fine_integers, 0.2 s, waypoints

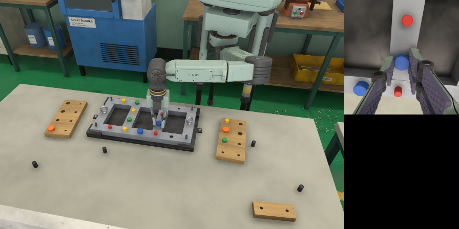R 675 -99 57, 0 0 -100, -39 92 0, 22. Base. Camera 1380 324 806, -67 -34 -66, -46 89 1
67466,-9902,5726,-6252,30754,-27,2191,0,0,0

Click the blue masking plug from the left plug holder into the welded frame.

67475,-9917,5926,-6270,30772,-25,3110,-12,41,2
